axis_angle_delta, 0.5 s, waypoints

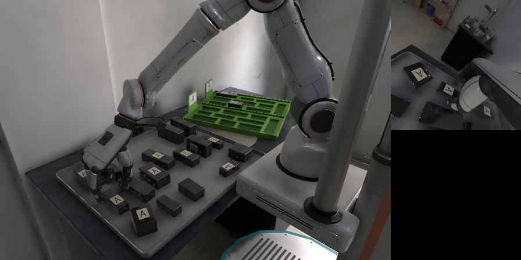R 406 465 52, 0 0 -100, 0 100 0, 28, tips 21 32 176, 22 101 178, 9 62 105, -14 57 94, -30 55 85. Camera -193 732 573, 62 -63 -46, -71 -70 0

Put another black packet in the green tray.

position: 0.0 0.0 -1.8; rotation: 0.63 -0.75 0.18 0.4; gripper: 2.7; thumb: 0.0 0.0 0.0; index: 0.0 -0.1 -0.1; middle: 0.0 0.0 0.0; ring: 0.0 0.0 0.0; little: 0.1 0.0 0.0
